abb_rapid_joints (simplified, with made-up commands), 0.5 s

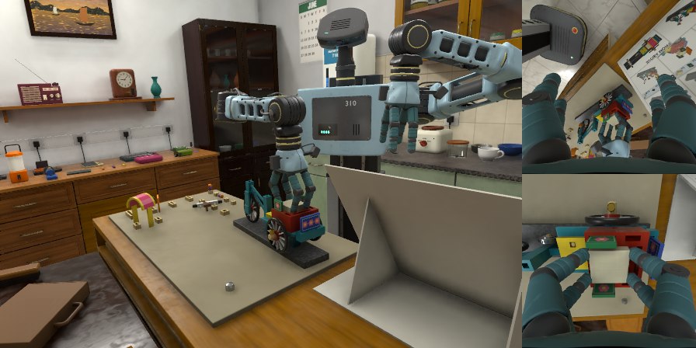R joints 97 14 -95 76 98 -88 1, 508 -14 143, -2 1 -100, 49 87 0, 43, tips 19 -29 131, 19 30 131, -19 30 131, -19 -30 131. L joints 115 58 -89 112 -68 100 74, 415 209 280, 3 -8 -100, 95 30 0, 112, tips 19 66 131, 19 -66 131, -19 -66 131, -19 66 131. Torso joints 683. Base. Camera 1230 300 404, -85 -47 -23, -47 88 -6
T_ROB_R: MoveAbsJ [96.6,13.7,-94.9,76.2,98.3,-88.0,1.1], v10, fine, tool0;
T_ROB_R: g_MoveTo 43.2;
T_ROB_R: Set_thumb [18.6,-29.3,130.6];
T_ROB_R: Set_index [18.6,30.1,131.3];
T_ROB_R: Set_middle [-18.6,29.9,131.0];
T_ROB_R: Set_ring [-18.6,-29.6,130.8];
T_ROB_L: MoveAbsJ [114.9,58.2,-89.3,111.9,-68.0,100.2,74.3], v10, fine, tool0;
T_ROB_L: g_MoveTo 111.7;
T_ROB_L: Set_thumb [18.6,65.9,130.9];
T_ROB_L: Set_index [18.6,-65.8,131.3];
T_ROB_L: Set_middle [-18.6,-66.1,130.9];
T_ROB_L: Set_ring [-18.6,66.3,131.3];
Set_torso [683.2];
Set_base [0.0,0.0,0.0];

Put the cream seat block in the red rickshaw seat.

T_ROB_R: MoveAbsJ [96.6,13.7,-95.0,76.2,98.3,-87.9,1.2], v10, fine, tool0;
T_ROB_R: g_MoveTo 55.1;
T_ROB_R: Set_thumb [18.6,-35.4,130.5];
T_ROB_R: Set_index [18.6,36.3,131.3];
T_ROB_R: Set_middle [-18.6,36.1,131.0];
T_ROB_R: Set_ring [-18.6,-35.7,130.8];
T_ROB_L: Set_thumb [18.6,66.0,130.8];
T_ROB_L: Set_index [18.6,-65.9,131.2];
T_ROB_L: Set_middle [-18.6,-66.2,130.7];
T_ROB_L: Set_ring [-18.6,66.4,131.3];
